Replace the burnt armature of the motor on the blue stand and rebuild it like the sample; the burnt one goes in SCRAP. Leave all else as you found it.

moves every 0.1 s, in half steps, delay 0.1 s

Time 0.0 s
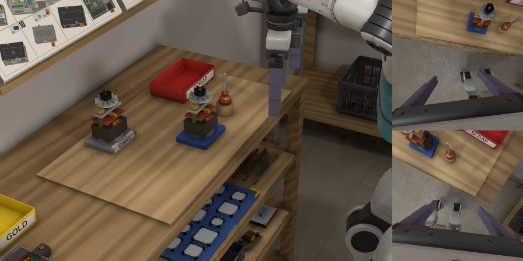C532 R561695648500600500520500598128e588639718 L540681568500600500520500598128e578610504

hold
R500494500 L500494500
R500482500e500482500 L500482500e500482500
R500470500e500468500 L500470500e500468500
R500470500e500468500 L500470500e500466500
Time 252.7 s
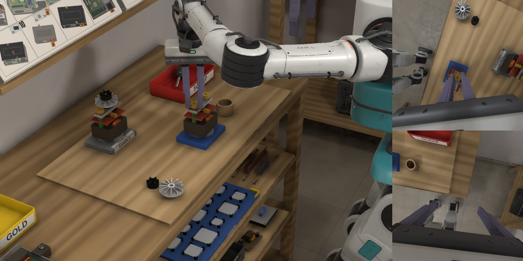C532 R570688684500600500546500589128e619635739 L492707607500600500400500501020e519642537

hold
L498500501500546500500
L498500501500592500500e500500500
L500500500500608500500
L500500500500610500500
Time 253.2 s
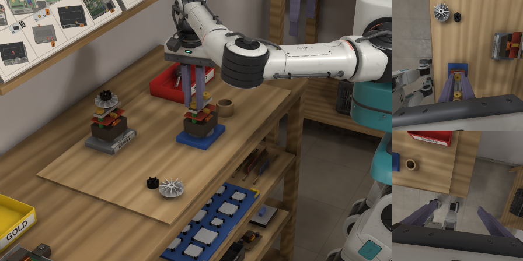C532 R570688684500600500546500589128e619635739 L492707607500600500416500554020e519643537

L500500500500608500500e501502497
L500500500500608500500
L500500500500610500500
L500500500500610500500e500502500
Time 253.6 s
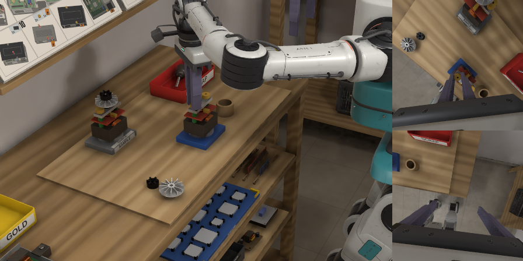C532 R569688684500600500546500589128e619635739 L492707607500600500483500599020e519644537

L500500500500608500500
L500500500500608500500
L499500498500610500500
L499500498500610500500e500500500
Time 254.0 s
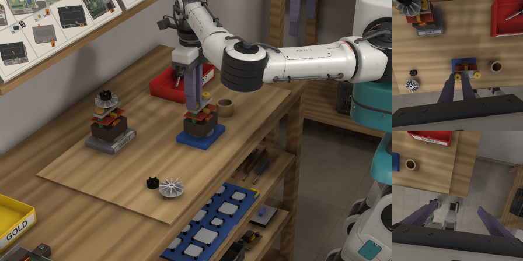C532 R570688684500600500546500589128e619635739 L492707607500600500562500578020e519645537

L499500498500608500500
L499500498499608498500
L499500498499610498500e500500500
L499500498500610500500
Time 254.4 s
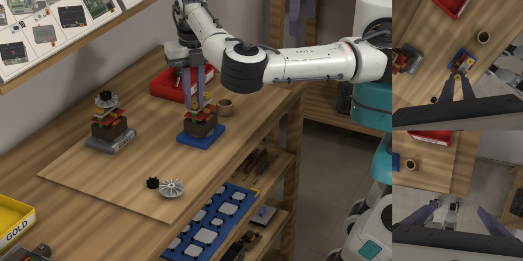C532 R570688684500600500546500589128e619635739 L492707607500600500600500506020e519645537

L499500498500608500500
L499500498500608500500
L499500498500608500500e500500500
L499500498500610500500
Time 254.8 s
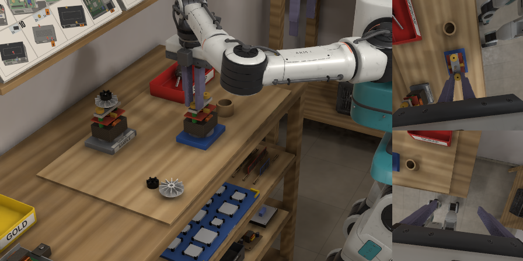C532 R570688684500600500546500589128e619635739 L492707607500600500572500431020e518646537

L499500498500610500500
L499500498500608500500e500500500
L497500499500608500500
L497500499500610500500
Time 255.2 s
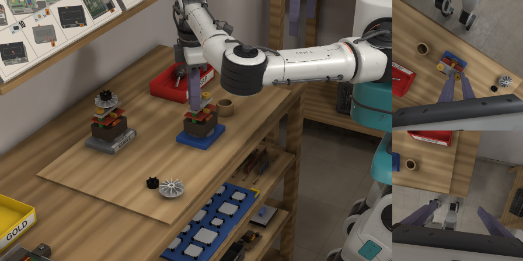C532 R570688684500600500546500589128e619635739 L492707607500600500497500400020e518646537

L497500499500610500500
L497500499500600500510e500500500
L497500499500562500506
L497500499500522500500
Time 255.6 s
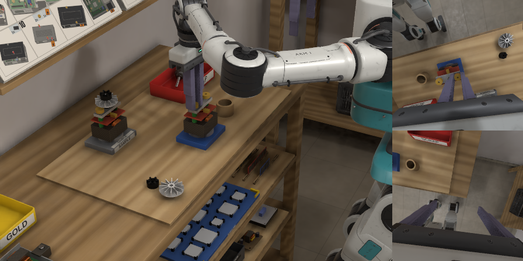C532 R570688684500600500546500589128e619635739 L492708607500600500434500425020e518647537

hold
L501500502500492500500
L501500502500452500500
L500500500500412500500e499494503
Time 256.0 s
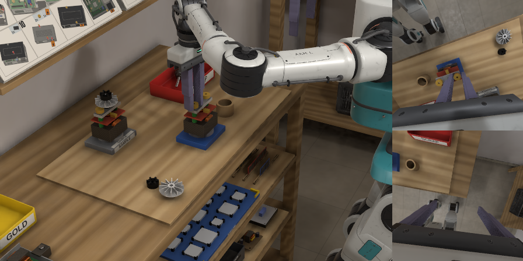C532 R570688684500600500546500589128e619635739 L492707607500600500445500416026e518647537

L500502500500394500500
L500500500500392500500
L502500499500392500500e500498500
L500500500500390500500
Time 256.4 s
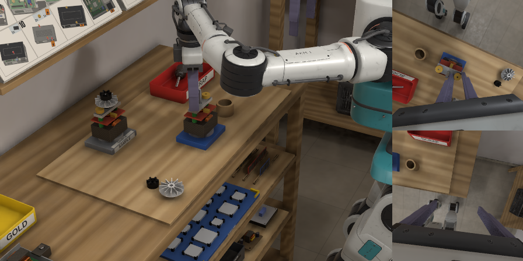C532 R569688684500600500546500589128e619635739 L492708607500600500523500403026e518646537

L500500500500390500500
L500500500500392500500e502494496
L500500500500392500500
L500500500500390500500
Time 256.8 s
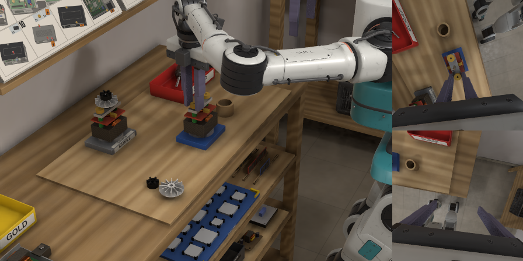C532 R570688684500600500546500589128e619635739 L492708607500600500588500452026e519646537

L500500500500390500500e499494503
L500500500500392500500
L501500502500392500500
L500500500500392500500
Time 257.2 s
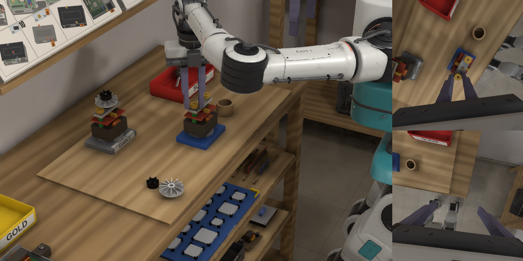C532 R570688684500600500546500589128e619635739 L492708607500600500594500533026e519645537

L500500500500392500500e502490499
L500500500500390500500
L500498500500390500500
L500500500500392500500
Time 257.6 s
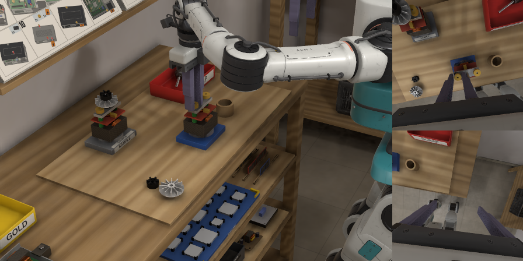C532 R570688684500600500546500589128e619635739 L492707607500600500538500592026e519644537

L500502500502392499500e500498500
L500500500502390499500
L499500498500390500500
L500500500500392500500e502492499
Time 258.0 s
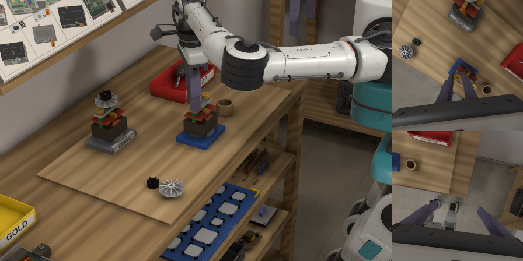C532 R570688684500600500546500589128e619635739 L492708607500600500457500590026e519644537

L500500500500392500500
L500498500500390500500
L500500500500390500500
L500500500500400500500e502492499
